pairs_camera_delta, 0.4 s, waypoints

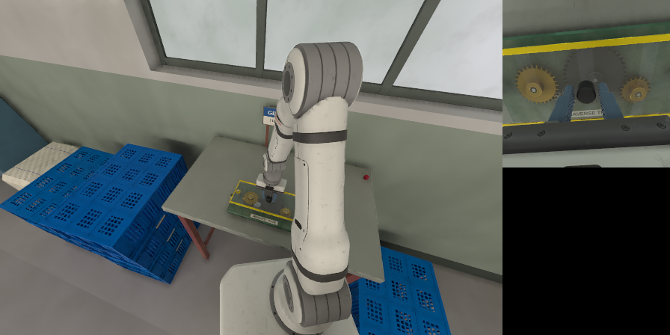R 79 130 801, 0 67 74, 95 23 -21, 34. Base. Camera 753, 0 -67 -74

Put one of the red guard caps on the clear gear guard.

position x=+17 y=-23 z=-17 rotation rx=+0.1 ry=+0.0 rz=+0.0 grip=+9 | base forward=+0 left=+0 turn_left=+0.0
